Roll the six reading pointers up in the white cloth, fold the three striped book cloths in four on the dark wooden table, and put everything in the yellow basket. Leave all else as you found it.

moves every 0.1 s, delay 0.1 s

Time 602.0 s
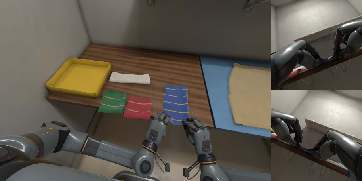C550 R556632312478543588508411545000t517535624i524551625m506553625r487540567e624571242 L535633317552542574492589455000t517461624i524443625m506447626r487460567e426609289 E511550

Rt500506499i500496499m500498499 Lt500497499i499508499
Rt501515496i499491497m500494497r500500498 Lt501491497i499506498m500506497
Rt502522492i499488495m500491495r500500497 Lt502482494i499510496m500509495r500500498
Rt503525490i499486494m500490494 Lt503474491i499511496m500512494r500500497
Rr500500497 Lt503472489i499511495m500513493
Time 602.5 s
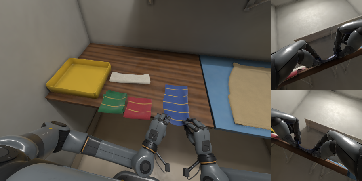C550 R556632312478543588508411545000t516536625i524551625m506551625r487540565e624571242 L535633317552542574492589455000t516463625i524449625m506450626r487460566e426609289 E511550

Rr500500497 Lr500500497
Rt504523491 Lt504472490r500500497
Rr500500497
Lr500500497
R500499501r500500497 L500499501
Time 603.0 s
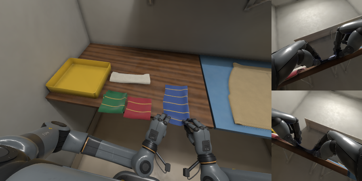C550 R556632312478543588508411545000t515537624i524551625m506550624r487540561e624571242 L535633317552542574492589455000t515461625i524447625m506450626r487460562e426609289 E511550

R500498502498500500500r500501497 L500498502498500500500i499513495r500500497
R501496503496501500500 L500496503496500500500r500499497
R501494504495501501500 L500494503495501501500
R501493505494500501500r500501499 L501492505494501501500
R501491507493500501500 L501491507493500501500r500499499
